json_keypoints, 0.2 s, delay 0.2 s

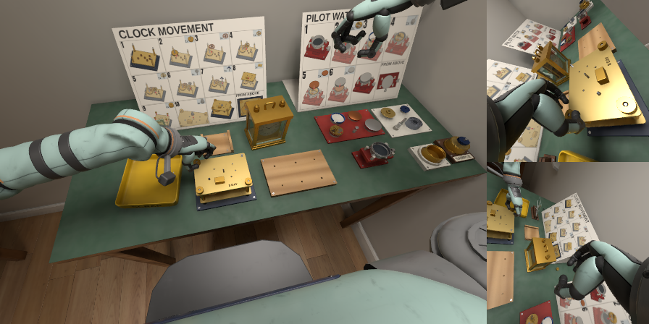R 450 -316 307, -8 0 -100, 73 68 -5, 12, tips 14 22 90, 14 56 92, 6 36 62. L 396 28 86, 0 0 -100, -50 87 0, 13, tips 20 -21 91, 14 -56 92, 5 -37 62. Base. Head -12 53. Camera 109 -18 533, 51 -12 -85, -21 -98 2
{"right": {"points": [459.0, -315.9, 426.8, 438.2, -326.7, 308.0, 461.7, -304.7, 306.3], "thumb": [14.1, 21.6, 90.5], "index": [14.2, 56.5, 91.9], "middle": [5.7, 36.2, 61.9]}, "left": {"points": [395.6, 27.9, 205.6, 387.7, 42.1, 85.6, 404.0, 13.8, 85.6], "thumb": [20.4, -21.3, 91.1], "index": [14.5, -56.4, 91.7], "middle": [5.4, -36.7, 61.9]}, "base": [0.0, 0.0, 0.000], "head": [-0.208, 0.931]}

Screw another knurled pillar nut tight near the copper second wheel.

{"right": {"points": [461.5, -315.3, 425.9, 440.5, -326.1, 307.2, 464.0, -304.2, 305.4], "thumb": [14.1, 21.8, 90.5], "index": [13.9, 56.4, 91.9], "middle": [5.7, 36.2, 62.1]}, "left": {"points": [398.6, 32.4, 204.6, 391.1, 46.4, 84.6, 407.0, 18.9, 84.6], "thumb": [11.3, -22.5, 89.9], "index": [14.3, -56.7, 91.7], "middle": [5.4, -36.8, 61.9]}}
